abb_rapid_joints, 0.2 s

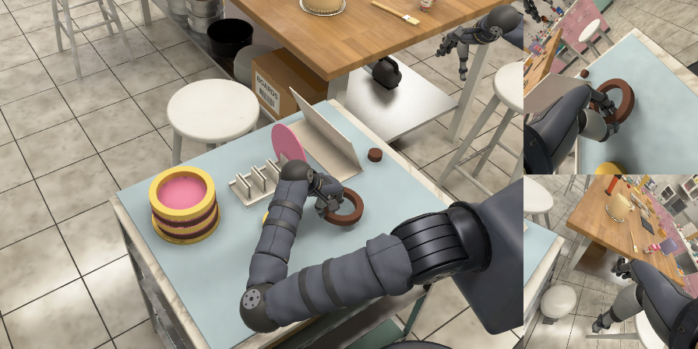R joints 85 43 -70 87 -120 79 -138, 661 -231 262, 0 0 -100, 100 0 0, 96, tips 15 -12 123, 21 106 124, 4 106 125, -13 107 122, -28 104 102. L joints 16 56 -22 118 80 -72 -35, 423 229 69, 0 0 -100, -35 94 0, 14, tips 15 -33 124, 23 -62 125, 7 -63 125, -10 -41 61, -21 -40 55. Torso joints 685. Base. Camera -323 652 1128, 64 -21 -74, -31 -95 0
T_ROB_R: MoveAbsJ [85.0,42.6,-69.7,87.2,-119.5,79.0,-138.1], vmax, fine, tool0;
T_ROB_R: g_MoveTo 96.0;
T_ROB_R: Set_thumb [15.0,-12.0,123.1];
T_ROB_R: Set_index [21.1,105.6,124.2];
T_ROB_R: Set_middle [4.0,106.3,125.3];
T_ROB_R: Set_ring [-12.5,106.7,121.6];
T_ROB_R: Set_little [-28.1,104.4,102.2];
T_ROB_L: MoveAbsJ [16.2,55.9,-21.7,117.5,80.2,-71.8,-34.9], vmax, fine, tool0;
T_ROB_L: g_MoveTo 14.5;
T_ROB_L: Set_thumb [15.0,-32.9,123.8];
T_ROB_L: Set_index [23.2,-62.0,125.2];
T_ROB_L: Set_middle [6.7,-62.8,124.6];
T_ROB_L: Set_ring [-10.0,-40.6,60.8];
T_ROB_L: Set_little [-20.9,-40.3,54.7];
Set_torso [685.0];
Set_base [0.0,0.0,0.0];

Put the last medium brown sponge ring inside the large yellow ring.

T_ROB_R: Set_thumb [14.9,-12.0,123.1];
T_ROB_L: MoveAbsJ [15.2,61.3,-15.9,116.0,85.7,-71.9,-34.5], vmax, fine, tool0;
T_ROB_L: g_MoveTo 0.4;
T_ROB_L: Set_thumb [16.2,-41.8,121.5];
T_ROB_L: Set_index [22.5,-56.7,123.5];
T_ROB_L: Set_middle [6.4,-58.0,122.8];
T_ROB_L: Set_ring [-10.0,-41.1,58.2];
T_ROB_L: Set_little [-20.6,-40.4,53.4];
Set_base [0.0,0.2,0.0];
